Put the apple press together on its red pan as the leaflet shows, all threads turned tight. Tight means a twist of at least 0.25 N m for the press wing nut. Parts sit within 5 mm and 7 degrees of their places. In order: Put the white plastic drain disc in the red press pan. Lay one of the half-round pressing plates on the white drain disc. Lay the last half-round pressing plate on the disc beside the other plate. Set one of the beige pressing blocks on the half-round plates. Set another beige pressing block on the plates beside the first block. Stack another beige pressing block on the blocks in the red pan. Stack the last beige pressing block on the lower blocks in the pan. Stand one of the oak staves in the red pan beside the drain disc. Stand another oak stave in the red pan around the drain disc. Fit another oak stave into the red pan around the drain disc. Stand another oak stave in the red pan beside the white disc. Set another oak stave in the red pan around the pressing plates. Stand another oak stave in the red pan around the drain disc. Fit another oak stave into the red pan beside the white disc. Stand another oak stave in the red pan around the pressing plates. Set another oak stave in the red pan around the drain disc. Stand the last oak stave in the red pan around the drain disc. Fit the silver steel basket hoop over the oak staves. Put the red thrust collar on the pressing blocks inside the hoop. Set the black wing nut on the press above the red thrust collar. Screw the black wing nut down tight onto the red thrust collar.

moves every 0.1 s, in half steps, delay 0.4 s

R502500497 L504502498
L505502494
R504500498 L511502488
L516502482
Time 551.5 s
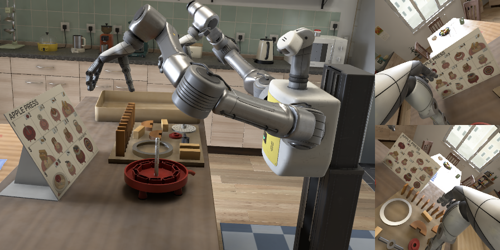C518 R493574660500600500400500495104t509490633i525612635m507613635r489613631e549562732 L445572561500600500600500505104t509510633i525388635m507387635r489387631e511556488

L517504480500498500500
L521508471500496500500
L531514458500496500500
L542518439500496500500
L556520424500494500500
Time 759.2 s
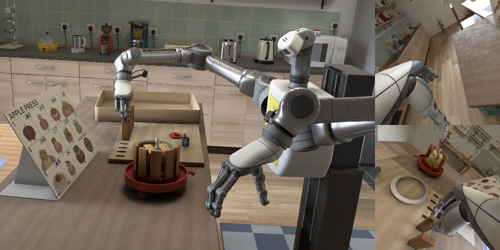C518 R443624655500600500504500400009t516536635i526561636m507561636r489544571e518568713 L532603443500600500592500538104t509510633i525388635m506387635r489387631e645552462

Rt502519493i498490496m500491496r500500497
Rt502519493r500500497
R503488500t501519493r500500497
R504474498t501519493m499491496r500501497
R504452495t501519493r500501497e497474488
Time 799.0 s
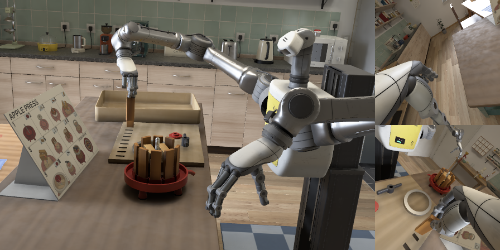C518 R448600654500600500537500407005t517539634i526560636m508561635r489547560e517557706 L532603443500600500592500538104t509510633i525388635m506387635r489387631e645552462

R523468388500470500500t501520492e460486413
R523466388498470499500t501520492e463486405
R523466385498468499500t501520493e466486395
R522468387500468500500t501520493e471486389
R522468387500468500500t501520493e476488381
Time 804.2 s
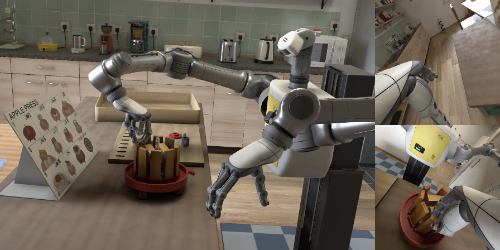C518 R466616563503600500596497471005t517539634i525560636m507561635r489547560e494564633 L532603442500600500592500538104t509510633i525388635m506387635r489387631e646552462

Rt500501500i499500500m500499500
Rt500499500i500501500m500501500
Ri500501500
Ri500501500m500501500
Rt500500499i500501500m500501500
Rt500497500i500504500m500504500
Rt499496500
Rt500498500i500503500m500503500r500499502
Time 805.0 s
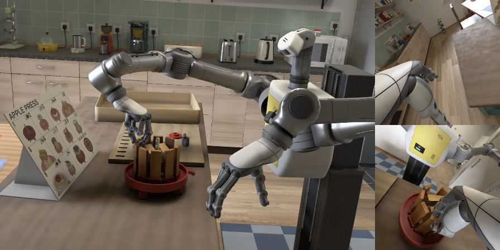C518 R466616563503600500596497471009t516536634i526562636m507562635r489547560e494564633 L532603442500600500592500538104t509510633i525388635m506387635r489387631e646552462

Ri500502499r500497506
R502494501t500501500m500501500r500497507
R502482501r500498507
R502466504r500499505
R503450510500502500500r500500503
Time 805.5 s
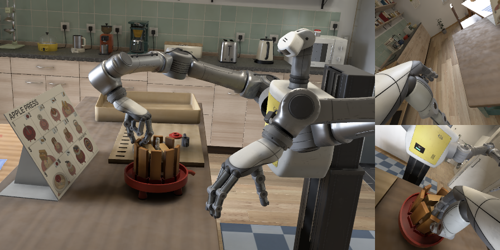C518 R466616563503600500596497471016t516533634i526566636m507566635r489547561e494564633 L532603442500600500592500538104t509510633i525388635m506387635r489387631e646552462

R500446527500508500500e506468515
R495456551500514500500r500500501e504470545
R489472579500520500500e501476576
R485490601500526500500e502486601
R481502613500528500500e508492610
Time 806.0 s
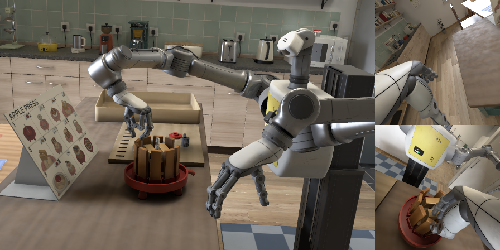C518 R466607565503600500595497470017t516534634i526567635m507567635r489543571e495559635 L532603442500600500592500538104t509510633i525388635m506387635r489387631e646552462

R483506614500530500500e512496608
R484508613500530500500e518498603
R484506613500530500500e523500597
R482506611500530500500e526502589
R481508613502530501500e530502584
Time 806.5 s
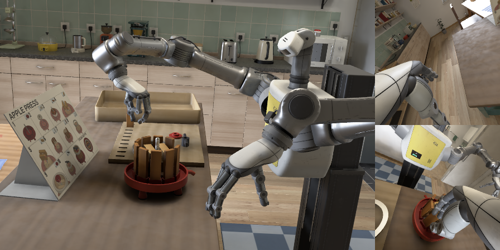C518 R462603587502600499587498451017t516534634i526567635m507567635r489543571e497555661 L532603443500600500592500538104t509510633i525388635m506387635r489387631e646552462

R482508611502530501500e531500575
R482508611500530500500e532504571
R482506611500530500500e534506565
R482506611502530501500e533508559
R482506611502530501500e532506551
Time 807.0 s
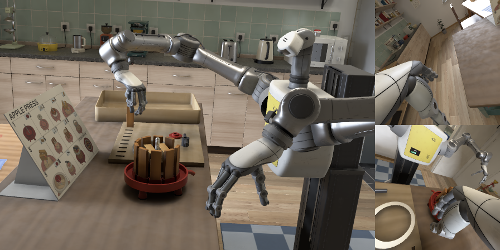C518 R456605617501600499571498430017t516534634i526567635m507567635r489543571e505555686 L532603443500600500592500538104t509510633i525388635m506387635r489387631e646552462

R482508611503530500500e531506545
R483508610503530500500e530506540
R482506609502530501500e527508535
R481508610502530501500e523510529
R482508611502530501500e517510525
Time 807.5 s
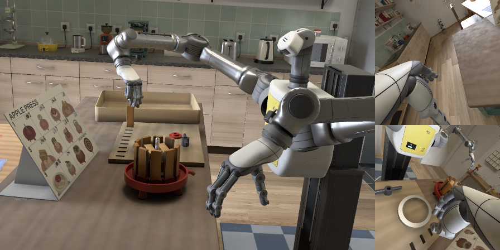C518 R451606646501600498549498413017t516534634i526567635m507567635r489543571e514556703 L532603443500600500592500538104t509510633i525388635m507387635r489387631e646552462

R483506610502530501500e513508520
R483506610502530501500e509510514
R483510600503528500500e501512506
R486514586503522500500e494514498
R491520563503514502500
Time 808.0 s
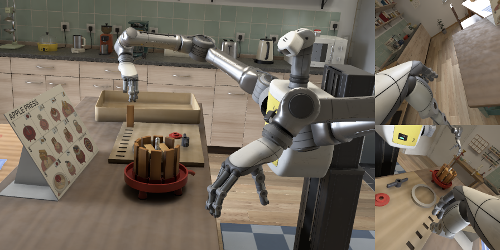C518 R446608675501600499524498403017t516534634i526567635m507567635r489543571e522559712 L532603443500600500592500538104t509510633i525388635m506387635r489387631e645552462

R495528541503508502500
R497528520
R501524506
R504514498
R504506498500500500500
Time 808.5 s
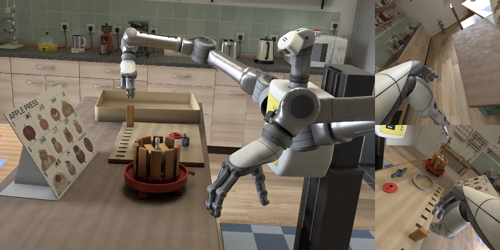C518 R442612698500600499505499400017t516534634i526567635m507567635r489543571e523562715 L532603443500600500592500538104t509510633i525388635m506387635r489387631e645552462

hold
R502500497
hold
hold
hold
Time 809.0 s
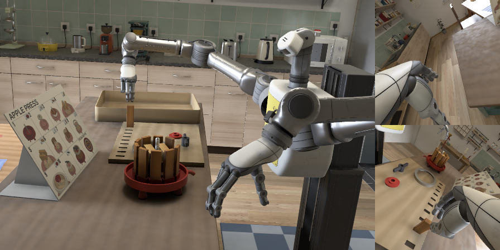C518 R441616700500600500504500400017t516534634i526567635m507567635r489543571e522564715 L532603443500600500592500538104t509510633i525388635m506387635r489387631e645552462

R502498494
R503498492
hold
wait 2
R504510498t500498500i500502500m500502500
R504522498
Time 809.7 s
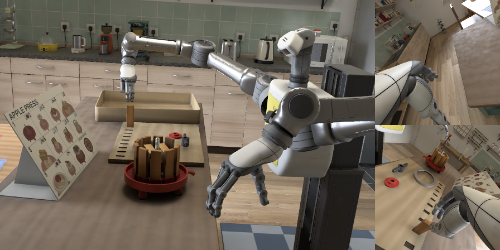C518 R441616699500600500504500400017t516534634i526567635m507567635r489543571e522564715 L532603443500600500592500538104t509510633i525388635m506387635r489387631e645552462

R503534500m500502500
R504538498500498500500
R502532497
R502524497e489506492
R504512498
hold
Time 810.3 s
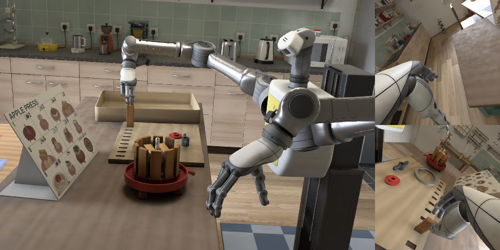C518 R441622699500600500504500400021t516532634i526569635m507569635r489543571e522567716 L532603443500600500592500538104t509510633i525388635m506387635r489387631e645552462

hold
hold
R501500498t500501500i500499500m500498500
Rt501504500i500496500m500495500
Rm500495500
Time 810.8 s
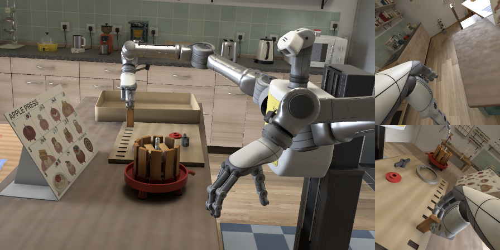C518 R442625699500600500505500400021t516532634i526569635m507569635r489543571e522567716 L532603443500600500592500538104t509510633i525388635m506387635r489387631e645552462

Rt501503500i500496500m500495500
Rt500503501i500496501m500495500
Ri500496501m500495500
Rt501504500i500494500m500494500
Rt500500499i500492499m500500499
Rt501508498i499496498m500497498
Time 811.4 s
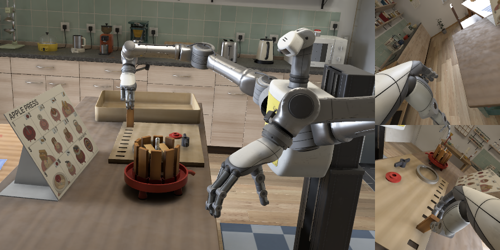C518 R441625699500600500505500400011t516536634i526564635m507563636r489543571e522567716 L532603443500600500592500538104t509510633i525388635m506387635r489387631e645552462

Rt502517495i498495498m499494497r500501497
Rt503525491i498492496m499490495r500500497
Rt503524491i498489496m499489495r500500497
Rt502523491r500500497
Rt502522492r500500497
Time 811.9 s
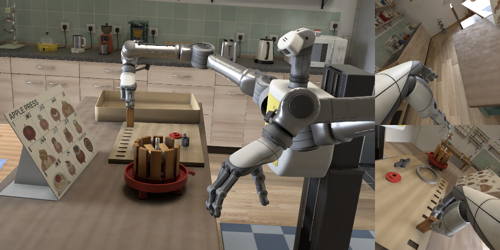C518 R441625699500600500505500400007t516536635i526560636m507560635r489543571e522567716 L532603443500600500592500538104t509510633i525388635m506387635r489387631e645552462

R504498498t502522492r500500497
R504488498t502523492r500501497
R502474497t502523492r500501497
R504454495t502523491i497489495r500501497
R506440492502498501500t502522491
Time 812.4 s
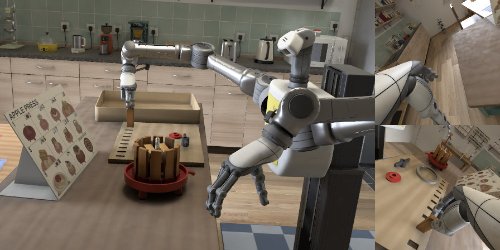C518 R441625699500600500505500400005t516538634i526560636m507560635r489544566e522567716 L532603443500600500592500538104t509510633i525388635m506387635r489387631e645552462

R513438475502490501500t502522491r500501498
R523446452500482500500t502522492e496470485
R534458428500474497500t502522492r500501499e496472485
R539464410498468499500t502522492m499488494e495476486
R544468401500462500500t502522492e494480485
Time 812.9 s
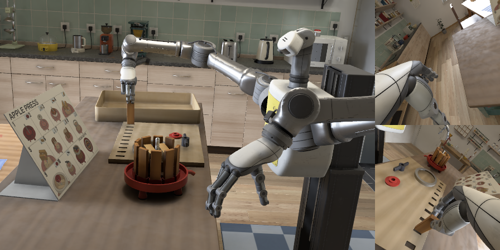C518 R442615698499600500506500400005t517539634i526560636m507560636r489545561e523563715 L532603443500600500592500538104t509510633i525388635m506387635r489387631e645552462

R545470399500460500500t502522492e487484480
R546472397498460499500t502522492e483482475
R547474396498460499500t502522492i498489496e477484471
R547472396498460499500t502522492e472482464
R547472396500460497500t502522492e471482459
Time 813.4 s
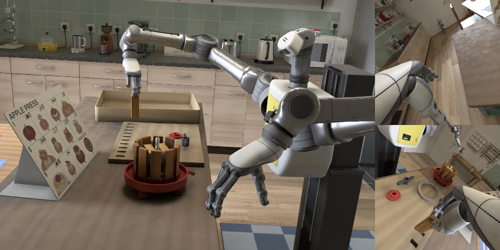C518 R451604678499600500532501405005t517538634i526560635m508560635r489546560e524556713 L532603443500600500592500538104t509510633i525388635m506387635r489387631e645552462

R546472395498460499500t502522492e467480453
R547474396498460499500t502522492e465482449
R546472397498460499500t502522492e464482444
R547472396500460497500t502522492e462482437
R547472396500460497500t502522492e461482431
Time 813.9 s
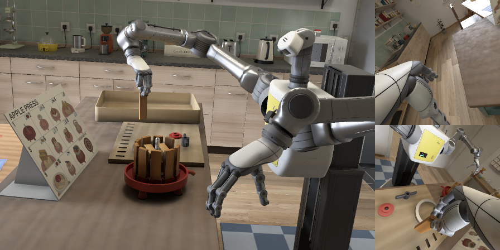C518 R462597652500600500563500423005t517538634i526560636m508560635r489546560e519551706 L532603443500600500592500538104t509510633i525388635m507387635r489387631e645552462

R547474396498460499500t502522492e463482425
R547474396498460499500t502522492e465482419
R547472396498460499500t502522492e465480412
R546472397500460500500t502522492e469480407
R546474397500460500500t502522492e473482403
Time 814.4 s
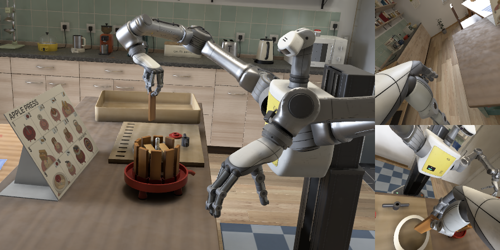C518 R473590626501600500587499450005t517538634i526560636m508560635r489546560e511547691 L532603443500600500592500538104t509510633i525388635m506387635r489387631e645552462

R547474396498460499500t502522492e476484395
R546474397498462499500t502522492e481486391
R546476397500460500500t502522492e488486384
R547478400500460500500t502522492e495488382
R545492406500464500500t502522492e498496389
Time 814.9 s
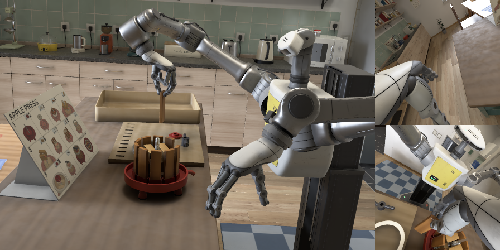C518 R485582599501600500599499484005t517538634i526560636m508560635r489546560e504541668 L532603443500600500592500538104t509510633i525388635m506387635r489387631e645552462

R540512415500468500500t503522492m498488493e498508402
R530536435500472500500t503522492e496518422
R521552455498476499500t503522492e492526447
R513554475498484499500t503522492m499488494e490526470
R508546489t503522492e489522484
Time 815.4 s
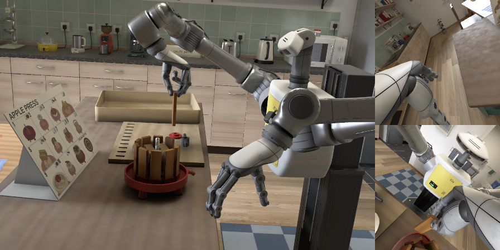C518 R496578574502600501598498518005t517538634i526560636m508560635r489546560e503540640 L532603442500600500592500538104t509510633i525388635m506387635r489387631e645552462

R504534498499498502500t503522492e492516497
R503528502t503522492e494512498
R503530502t503522492e493514500
R504540501t503522492e492516501
R502540501t503522492
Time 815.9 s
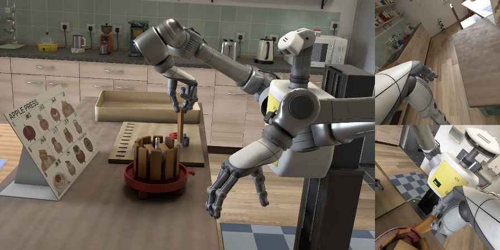C518 R500589565502600501594497533005t516538634i526560636m507560635r489546560e500546633 L532603442500600500592500538104t509510633i525388635m506387635r489387631e645552462

R502532501t503522492
R502518501t503522492
Rt503522492
Rt503522492
Rt503522492
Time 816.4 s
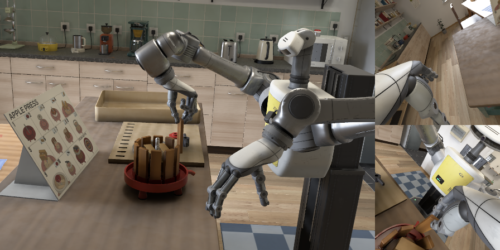C518 R500598565502600501594498533005t516538634i526560636m507560635r489546560e498550634 L532603442500600500592500538104t509510633i525388635m506387635r489387631e645552462

Rt503522492
Rt503522492
R502502504t503522492
R501502506t503522492
Rt503522492
R503502502t503522492
Rt503522492
Rt503522492
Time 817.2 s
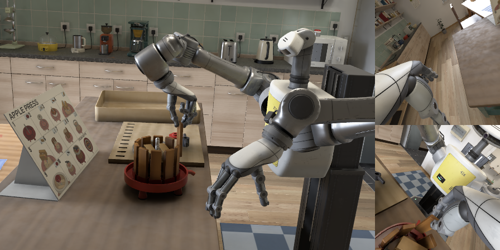C518 R500599565502600501594498533005t516538634i526560636m507560635r489546560e498550634 L532603442500600500592500538104t509510633i525388635m506387635r489387631e645552462

R500504500t503522492
R498514499500498500500t503522492
R496524499t503522492
R496534499499498502500t503522492
R496536499t503522492
R498534499499498502500t503522492e495514496
R500526500t503522492e498508496
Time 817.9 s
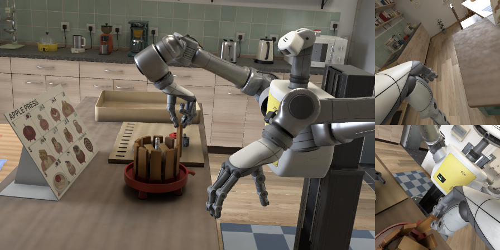C518 R499601565502600501594498534005t516538634i526560636m507560635r489546560e497552634 L532603442500600500592500538104t509510633i525388635m506387635r489387631e645552462

R503518500t503522492e498506499
R502516501t503522492e498506499
R502514501t503522492
R502518501t503522492
R503520502t503522492
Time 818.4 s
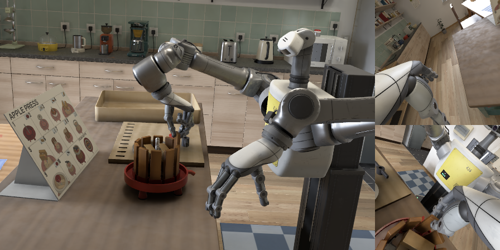C518 R498609565501600500594499535005t516538634i526560636m507560635r489546560e496556634 L532603442500600500592500538104t509510633i525388635m506387635r489387631e646552462

R503524502t502522492
R503522502t502522492
R503516500t502522492
Rt502522492
R502504501t502522492
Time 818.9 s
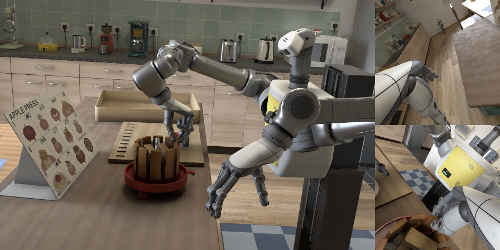C518 R498613565501600500594499535005t516538634i526560636m507560635r489546560e495558634 L532603442500600500592500538104t509510633i525388635m506387635r489387631e645552462

Rt502522492
Rt502522492
Rt501513496i498494498m499493497
Rt500501500i500499500m500499500
Rt500499500i500501500m500501500
hold
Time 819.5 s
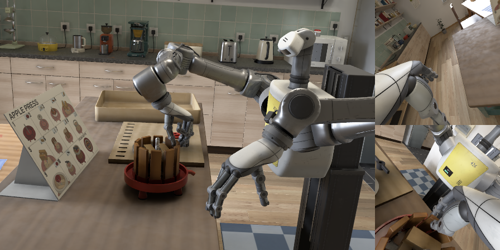C518 R498616565501600500594499535007t516537635i526561636m507560635r489546560e495560634 L532603442500600500592500538104t509510633i525388635m506387635r489387631e645552462

Rt500500499i500501500m500501500
Ri500501500m500501500
Rt499496500i500505500m500505500
Ri500505500m500506500r500498505
Rt500498500m500504500r500497507
Rt500501500i499501500r500498507
R502496501r500500506
R502484501r500500504
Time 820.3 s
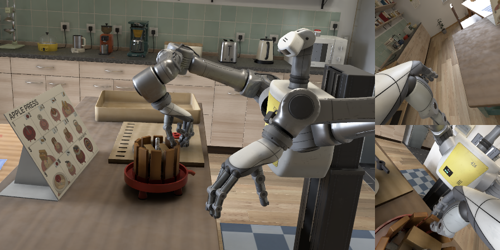C518 R498616565501600500594499535014t516534634i526565636m507564635r489546560e495560634 L532603442500600500592500538104t509510633i525388635m506387635r489387631e645552462

R503474500e507480498
R504472501e508478496
R503476502
hold
hold
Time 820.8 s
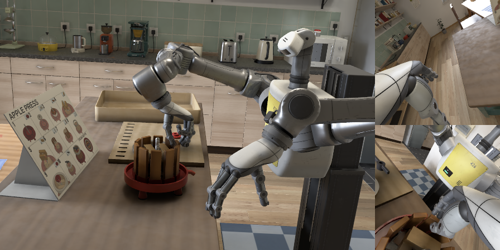C518 R498614565501600500594499535017t516534634i525567636m507567635r489543571e495558634 L532603442500600500592500538104t509510633i525388635m506387635r489387631e645552462

hold
hold
Rt499494500i499506500m499507500r499496501
Rt498490499i498506499m499507499r498501507
Rt499491500i498513502m499511502r498501507
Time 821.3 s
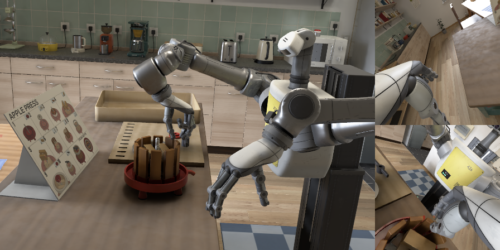C518 R498610565501600500594499535017t516534634i525567636m507567635r489543571e496556634 L532603442500600500592500538104t509510633i525388635m506387635r489387631e645552462

Ri499513502m500513503r499501507
Ri500513501m500513503r499502507
Ri500513500m500513502r500503507
Ri501513500m500514501r500503507
Ri501513499m500514501r500503507
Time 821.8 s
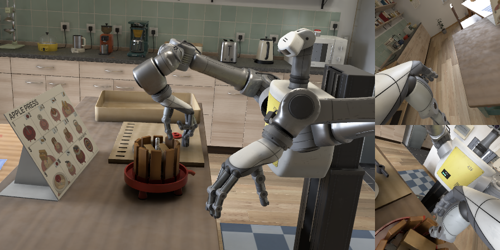C518 R498610565501600500594499535040t514524634i523580637m506580637r487543579e496556634 L532603442500600500592500538104t509510633i525388635m506387635r489387631e645552462

Ri501513498m500514500r500504507
Ri501513498m500513499r500504507
Ri500510498m500511498r501505507
Ri500508498m500510497r501505507
R502498501i500508498m500509497r500506507
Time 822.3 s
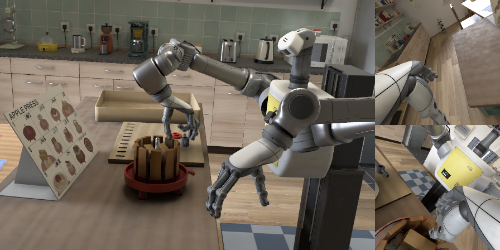C518 R498610565501600500594499535060t514523634i524599637m506600640r487547589e496556634 L532603442500600500592500538104t509510633i525388635m506387635r489387631e645552462

R500490503500502500500m500509497r499506506
R498478509500504500500i501505498r500507506
R493470522500508500500i501503499r500507506
R488470536500512500500i500503499r501508506
R482488551502516501500r500508505e502486548
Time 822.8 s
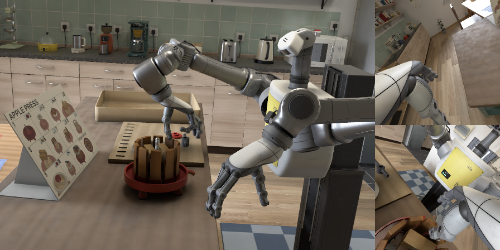C518 R498609565501600500594499535079t514523634i525617633m506620636r488556602e496556634 L532603442500600500592500538104t509510633i525388635m506387635r489387631e645552462

R476510562503520502500r500509505e499494559
R472528574504526501500r500509504e496506572
R469538582504530501500r500509504e498514583
R465546588504532501500r500510503e502518588
R463546590503534502500r500509503e506518586
